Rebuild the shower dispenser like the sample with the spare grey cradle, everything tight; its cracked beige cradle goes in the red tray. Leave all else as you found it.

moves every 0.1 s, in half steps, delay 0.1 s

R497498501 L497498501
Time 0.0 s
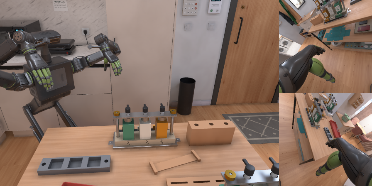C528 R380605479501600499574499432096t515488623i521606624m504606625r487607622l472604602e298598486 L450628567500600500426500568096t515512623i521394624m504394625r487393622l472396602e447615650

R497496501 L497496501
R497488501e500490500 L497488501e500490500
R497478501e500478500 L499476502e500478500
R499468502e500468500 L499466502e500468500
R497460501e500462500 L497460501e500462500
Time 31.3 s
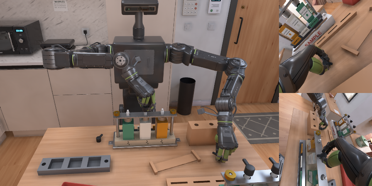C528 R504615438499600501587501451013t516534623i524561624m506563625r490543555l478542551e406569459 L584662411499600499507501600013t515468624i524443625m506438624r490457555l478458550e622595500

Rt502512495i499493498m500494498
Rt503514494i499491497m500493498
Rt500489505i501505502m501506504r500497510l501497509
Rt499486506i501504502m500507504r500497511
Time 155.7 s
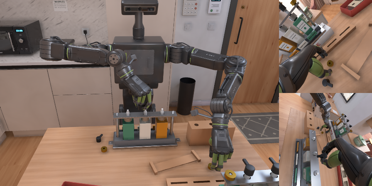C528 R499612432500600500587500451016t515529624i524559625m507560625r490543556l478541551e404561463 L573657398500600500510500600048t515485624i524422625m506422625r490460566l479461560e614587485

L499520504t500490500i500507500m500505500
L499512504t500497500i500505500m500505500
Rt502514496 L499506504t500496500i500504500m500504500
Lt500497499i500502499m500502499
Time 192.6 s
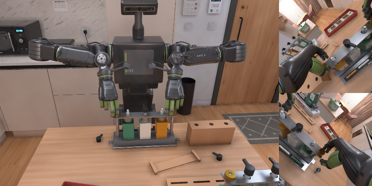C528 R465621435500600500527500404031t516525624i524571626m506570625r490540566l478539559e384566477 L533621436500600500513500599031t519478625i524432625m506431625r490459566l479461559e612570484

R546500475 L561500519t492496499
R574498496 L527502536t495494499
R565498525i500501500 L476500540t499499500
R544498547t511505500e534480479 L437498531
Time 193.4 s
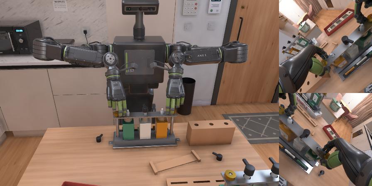C528 R473622438500600500528500404033t517525624i524570625m507576627r490540566l478539559e388564473 L530622440500600500513500599030t514476625i523431625m506430625r490459566l479461559e608569480

R453502461m499493498 L556498477i500499500
R499500459i498494499m500498499 L572498498m500499500
R544498474i499498500 L561500519t493495499
R574498498m500501500 L527502536t495494499
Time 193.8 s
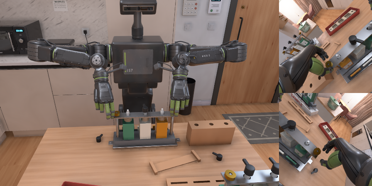C528 R466622431500600500527500404030t515524624i524569625m506569625r490540566l478539559e388566473 L540621437500600500513500599032t516478625i523431625m506431625r490459566l479461559e616572491

R567498526 L478500541t499498499
R544496547t510505500 L438496532e461474451
R502496546t515511500 L425498510t501501500
R455496532t504504500e460500532 L433498489i501510499
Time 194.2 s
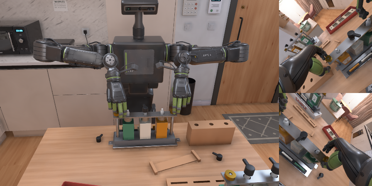C528 R479622436499600501528501404032t514523624i523569625m506570625r490540566l478539559e394564468 L536622442501600499511501599033t514475624i524424626m504429625r490459566l479461559e611569484

R425496505t500501500e441510548 L459498473i500507499m502502500
R421500478e446518546 L512498464i500501500m501503500
R454502463t498499500m500493498 L556498477
R502498460m500498500 L575498499
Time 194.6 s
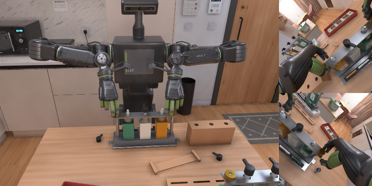C528 R465622435500600500527500404031t516525624i524571626m506570625r490540566l478539559e384566477 L532622436500600500513500599032t519478625i524432625m506430625r490459566l479461559e611570484

R549498474 L565500521
R574500496 L535500533t490494499
R538500517 L486500520t498498500
R493500529t510505501 L452500501
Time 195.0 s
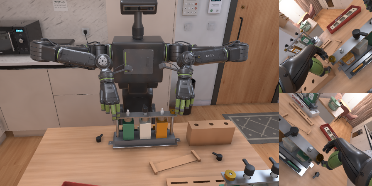C528 R472622431499600501527501404035t506520624i523569625m506569625r490540566l478539559e391565470 L542622440500600500513500599030t515476624i524431625m507431625r490459566l479461559e617572492

R482498523t515508501 L458500497t501500500
hold
Rt501501500 L499498502
Rt498499500
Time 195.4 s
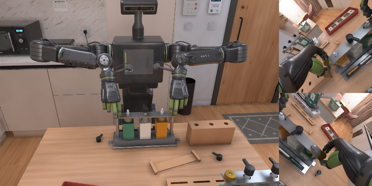C528 R471622434500600500527500404029t517525625i523569625m506569625r490540566l478539559e389565472 L535622440500600500513500599030t514476624i524431625m507431625r490459566l479461559e613571486

hold
hold
Rt499500500 L499498502
hold
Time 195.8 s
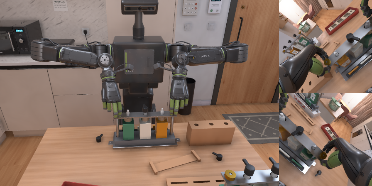C528 R472622434500600500527500404030t516524625i523569625m506569625r490540566l478539559e389565472 L536622440500600500513500599030t515476624i524431625m507431625r490459566l479461559e613571486

hold
hold
Rt500506500i501495500m500495500 Lt500495500i500505500m500505500
hold
Ri500495500m500495500 Li500505500m500505500
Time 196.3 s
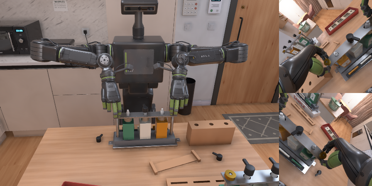C528 R472622434500600500527500404025t515526625i524566626m506567625r490540566l478539559e389565472 L536622440500600500513500599025t515473624i524433626m507433626r490459566l479461559e613571486

Rt500505498i499500499m500500499 Li500502499m500502499
Rt501511496i499497498m500498498r500500498l501500498 Lt501491498i499505499m499505498r500500498l500500499
Rt502518494i499493497m500495497r500500497 Lt502484495i499508497m499507496r500500497l500500497
Rl501500497 Lt502483494i499509497m499508496
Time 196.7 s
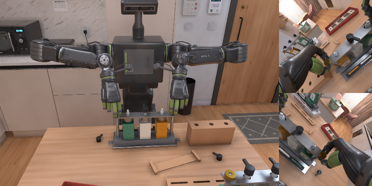C528 R471622435500600500527501404022t515528624i523565625m506564624r490540565l478539559e389565472 L536622440500600500513500599022t515472624i524435625m507435625r490459566l479461559e613571486

R500496500498508499500t501517495i499492498m500496499r500500497 L500498500500508500500t502482494i499510497m500510496r500500497
R500496500498518499500r500500497l501500498 L500498500500518500500m500510497r500500497l501499498
R501496498500520500500l500500498 L502498501500520500500t501483495m500509497l501499498
R501496498499520502500r500500497l500500498e520486488 L499498502500520500500r500500497l500499498
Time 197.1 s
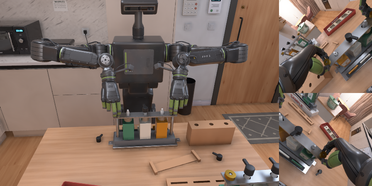C528 R471622435500600500519500402018t514530624i524564625m506561623r490540561l479539556e391564470 L536622440500600500521500598019t516471624i524436625m506436625r490459561l479460556e614572488

R500496500499522502500t503517495l500500498 L499498502500520500500
R498496499500522500500t504517495r500501497l500501498 L499498502500522500500r500500497l500500498
R498496499500522500500 L499498504500522500500e509500514
R498496499498520499500t506517495m499496498l500501498 L497498503499520502500t499483495m500506498r499499498l500499498
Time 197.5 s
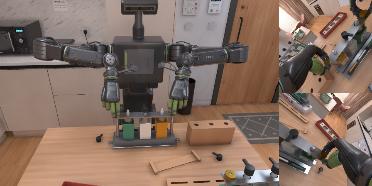C528 R472622435499600501506501400018t512530624i524564624m506561623r490540558l479540553e394563469 L536622439500600500534500594019t517470624i524435625m506437625r491459559l479459554e616573490

R498496499498514499500t507517495r499501499 L497498503500512500500
hold
Lt498483495r500499499l500500499
R501496498t508517495r500501499l500501499
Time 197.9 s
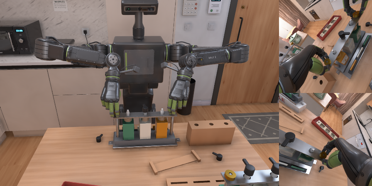C528 R471622435500600500496500400017t512530624i524563624m505560623r490541557l478541551e396562467 L536622439500600500543500590018t516470624i524435625m506438625r490458557l478458552e617573491

Rt506513497i499495499m500498499 Lt498487496i499508498m500504498
Rt502504499i500498500m500499500l501500500 L496496505t500496499i500503500m500501500
R501494498t500499500i500501500m500501500r500499501l500499501 Lt501501500i500499500m500499500r500501501l500500501
R500494500t500497500i500504500m500504500 L497496503t501503500i500497500m500497500
R499494502t501496500i500506500m500506500 Lt500505500i500495500m500495500
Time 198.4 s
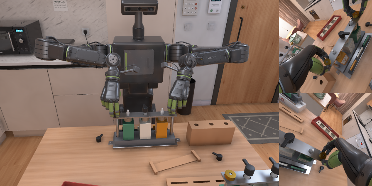C528 R471622434500600500496500400020t511527624i524564625m505561623r490541557l478541551e396562467 L536622439500600500543500590021t516472624i524434626m506436625r490459557l478459552e617573491

R499494502t503490500i500510501m500512502r500500503l500500502 L499494504t500512500i500489500m500486500r500501502l500500502
R499492502t504489500i500509500m501511502r500499503l501499505 L499492504t499510500i500492500m500488500r500501506l501502505
R499484502t503494500i500506500m501509501r500501505 L499484502m500493500l501501504
R494476504500498500500i500503500m501505501r500499505 L503474497t499502500l500500503
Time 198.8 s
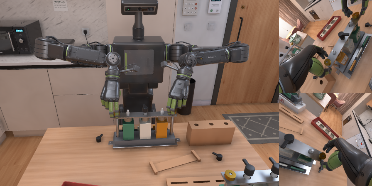C528 R472621434500600500496500400042t514517624i524574625m506573625r490541560l478540555e396561467 L536621440500600500543500590043t516482624i524424626m506424625r490460561l478460555e617573491

R466484506500488500500l500500502 L525474480500496500500r500500502l500500502
R437502508500476500500r500499503l500500502 L547484460500490500500r500500502
R428534509500470500500r500500502 L563506453500486500500r500500502
R436564512500470500500l500500502e427554562 L569530454500486500500r500500502l500500501
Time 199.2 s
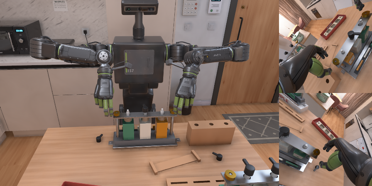C528 R461621435499600500511500401044t515517624i524576625m507576625r490540565l478540558e383566478 L545618432500600500537500593044t515483624i524424626m506424625r490460565l478460558e619573495

R448582512501470498500r500500501e442556557 L575546456500486500500
R460588510501468498500e455552551 L575554460500486500500
R468592511500468500500 L572558463498486499500l501501501
R474592511500470500500 L569560466498486499500
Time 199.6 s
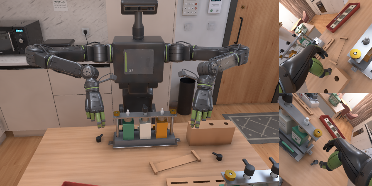C528 R451641437500600500534501406044t515517624i524576625m507576625r490540566l478540559e372578489 L561630423500600500527500596044t515483624i524424626m506424625r490460566l478460559e622579500

R481580510500474500500 L564560467498486499500
R486562508498480499500 L562566466500486500500e503514503
R492532505498490499500 L562568468500486500500
R497508503 L558568471498486499500
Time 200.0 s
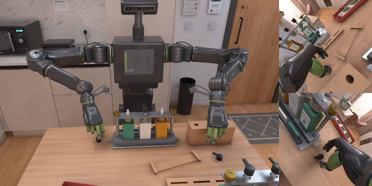C528 R448654439499600500548500412044t515517624i524576625m507576625r490540566l478540559e370583492 L574643416500600501518500598044t515483624i524424626m506424625r490460566l479461560e623582501

R501498503500500500500 L548560476498488499500
R501498503 L535546481498490499500
L517524489
hold
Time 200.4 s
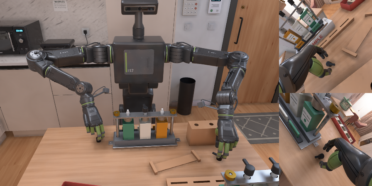C528 R448655439499600500548500412044t515517624i524576625m507576625r490540566l478540559e370584492 L584655411500600500510500600044t515483624i524424626m506424625r490460566l479461560e622587499

hold
L499496504
hold
hold
hold
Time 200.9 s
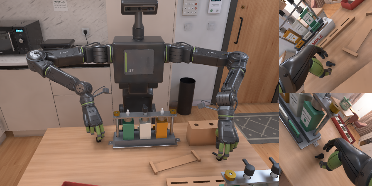C528 R448655439499600500548500412044t515517624i524576625m507576625r490540566l478540559e370584492 L584655411501600500510500600044t515483624i524424626m506424625r490460566l479461560e622587499

hold
hold
R502498501
hold
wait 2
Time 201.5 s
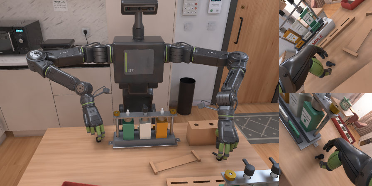C528 R448655438499600500548500412044t515517624i524576625m507576625r490540566l478540559e370584492 L584655411501600500510500600044t515483624i524424626m506424625r490460566l479461560e622587499

R499510502500496500500t500512500i500488500m500488500 L504504501500502500500t500488500i499513500m500512500
R501522503500492500500 L506510500499504502500
R501526503t500511500i500488500m500487500 L506516502500504500500t500489500i500513499m500512500
R499522502t500508500m500494500 L501518503500502500500m500505500
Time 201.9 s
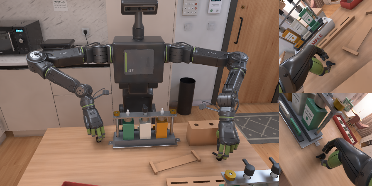C528 R449658439499600500551500414024t515527624i524566625m507566626r490540566l478540559e371584491 L585657411500600500512500599024t515473624i523435626m506434625r490460566l479461560e622587499

R499514502t500502500i500496500m500496500 L499518502t500497500i500503500m500504500
R499508502i499499500m500498499 L499514502t500497500
Rt501507498i499496499m499495498r500501498l501500499 L499508502t500500499m500501500
Rt501514495i499493497m499492496r500500497l501500497 L499506502t500493498i499503499m500503499r500499499l500500499
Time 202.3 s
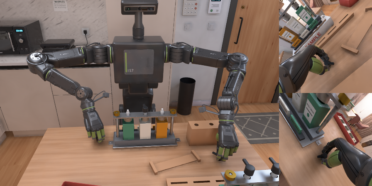C528 R449661438499600500551500414017t515529624i523561625m506562625r490540566l478540559e371586491 L585661411500600500512500599017t515471625i524439626m506438625r490460566l479461560e622589498

Rt502517494i499492497m499492496 Lt501486495i499506497m500506497r500500497l500500497
Rt501517495i499492498m500490497r500500497 Lt501482495i499508497m500508497
Rt501511497i499495499m500493498r500500497l501500498 Lm500508497r500500497
Rl501501498 Lr500500497l501499498
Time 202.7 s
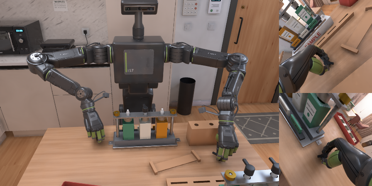C528 R449661438499600500551500414015t515530624i524560625m506561625r490540562l479540556e371586490 L585661411500600500512500599014t515469624i524440625m506438625r490460563l479461557e622589498

Rt501513496i499494498m500493497r500500497l500501498 Lm500509496r500500497l501499498
Rt500511497i499495498l500500498 Lr500500497l501499498
Rm500494498r500501497l500500498 Lr500500497l500500498
Rl500500498
Lr500499497l500500498
